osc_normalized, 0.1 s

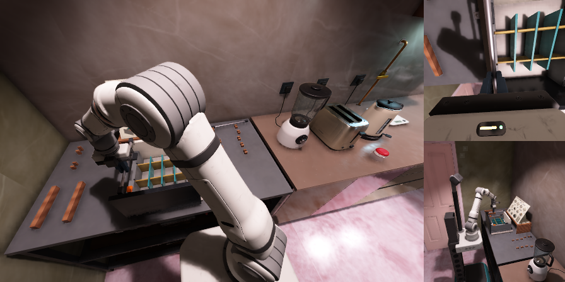R 423 404 214, 1 0 -100, 0 -100 0, 10. Base. Camera 3 133 739, 68 -15 -71, -21 -98 0

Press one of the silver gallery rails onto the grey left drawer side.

[0.001, 0.003, -0.035, 0.000, 0.000, 0.000, 1.00, 0.000, 0.000, 0.000]
